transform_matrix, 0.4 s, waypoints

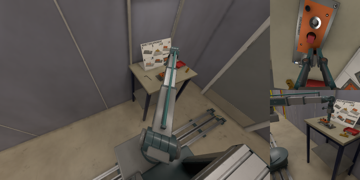R 614 -548 915, 0 0 -100, 95 32 0, 8. Base. Camera 24 137 1558, 58 -27 -77, -43 -90 0
matrix: -0.320 0.948 -0.002 0.614 0.948 0.320 0.000 -0.548 0.001 -0.002 -1.000 0.915; gripper: 0.008
base: 0.000 0.000 0.000

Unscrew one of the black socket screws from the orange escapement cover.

matrix: -0.005 1.000 -0.002 0.614 1.000 0.005 0.001 -0.548 0.001 -0.002 -1.000 0.914; gripper: 0.015
